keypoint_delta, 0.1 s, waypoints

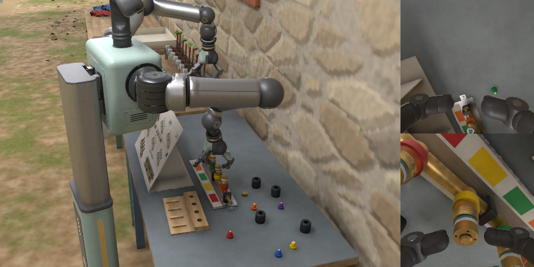R 70 911 1502, 13 97 19, -90 4 43, 32, tips 0 -26 128, 23 95 136, 0 23 130, -23 92 138. L 37 697 1937, 1 100 0, 99 -1 -15, 24, tips 0 22 129, 23 -102 129, 0 -20 130, -23 -102 129. Base. Camera 1006, 0 45 89, 100 0 0

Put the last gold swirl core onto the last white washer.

R501492499494501504502499500t500501500i500506495m500500500r500510492 L501500499494500502503500501t500500499i500500500m500500500r500500500 B499500500
